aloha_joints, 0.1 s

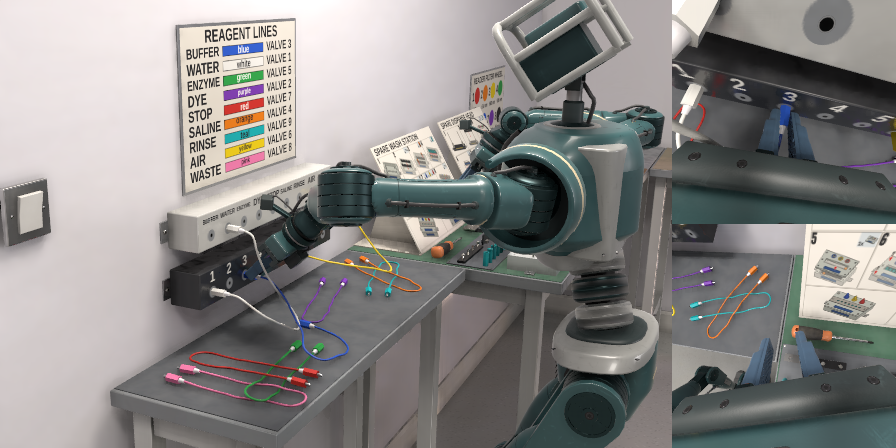R joints 79 109 -75 130 95 -56 2, 368 -396 1038, 54 20 -82, 34 -94 0, 30. L joints 100 48 -114 110 41 -57 84, 578 213 970, 72 1 -69, 2 -100 0, 12. Torso joints 403. Base. Camera -285 1601 1516, 43 -86 -26, -90 -45 1
[1.743, 0.842, -1.997, 1.918, 0.719, -0.990, 1.465, 0.11, 1.376, 1.907, -1.304, 2.271, 1.654, -0.976, 0.035, 0.28, 0.403, 0.000, 0.000, 0.000]

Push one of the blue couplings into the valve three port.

[1.745, 0.845, -1.997, 1.923, 0.720, -0.992, 1.464, 0.27, 1.376, 1.908, -1.305, 2.272, 1.654, -0.976, 0.035, 0.28, 0.403, 0.000, 0.000, 0.000]
